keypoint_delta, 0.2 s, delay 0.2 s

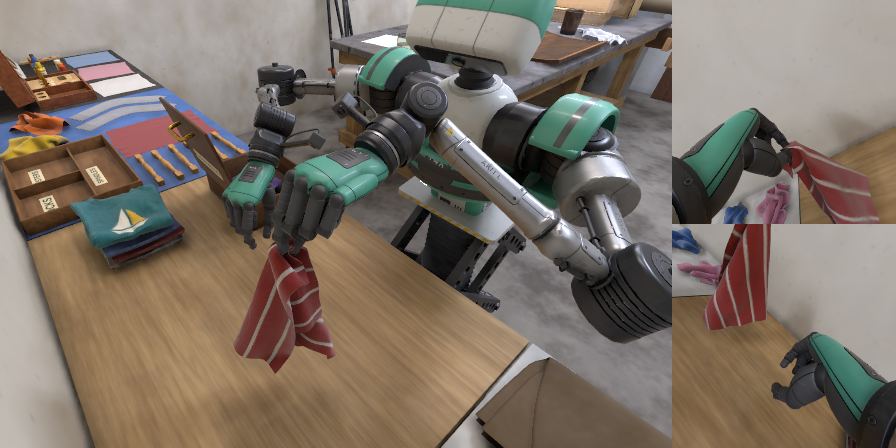R -142 463 532, 3 98 -22, -45 -18 -87, 15, tips 15 26 124, 15 68 125, 6 43 74, -10 40 66, -21 39 59. L -52 294 325, -41 84 -35, 61 54 58, 0, tips 15 -41 122, 17 -55 124, 7 -45 63, -10 -43 56, -22 -42 51. Base. Camera 641, 0 63 78, 100 0 0

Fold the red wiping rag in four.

R499501505512500498506499491t500498501i500502501m500500500r499500501l500500500 L506466529485488487485485490t507462476i508536477m500500500r500500500l501500501 B500500500
